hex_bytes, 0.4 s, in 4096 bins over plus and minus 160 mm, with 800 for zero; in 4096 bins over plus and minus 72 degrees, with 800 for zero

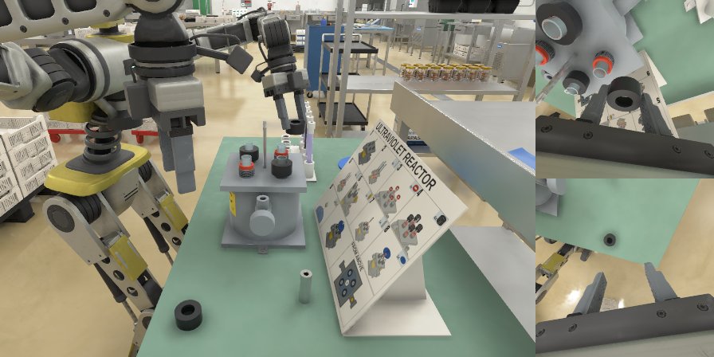R -112 192 395, 0 100 0, 47 0 -88, 58. L 67 267 830, 23 94 -26, 77 -1 63, 47. Base. Camera 523, 0 45 89, 100 -1 0

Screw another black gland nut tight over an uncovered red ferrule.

8008008008008008007998185FF8397E38067A4A9E800800800
